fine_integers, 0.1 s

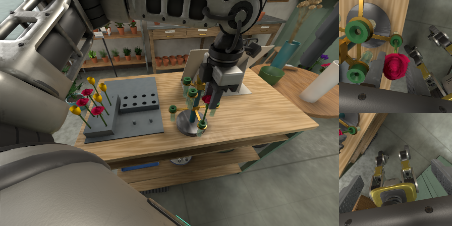R 327 -96 422, 0 0 -100, 0 -100 0, 110. L 406 69 238, 2 -2 -100, -80 -61 0, 32. Base. Head 30 48. Camera 108 39 484, 58 33 -74, 50 -87 0
32722,-9639,42245,-31402,15,-9,11000,40604,6895,23764,28071,-13923,377,3217,0,0,0,5229,8380

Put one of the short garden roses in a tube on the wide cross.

32729,-9621,42241,-31405,14,-8,11000,40603,6896,20764,28072,-13910,398,3139,-10,-1,0,5225,8380
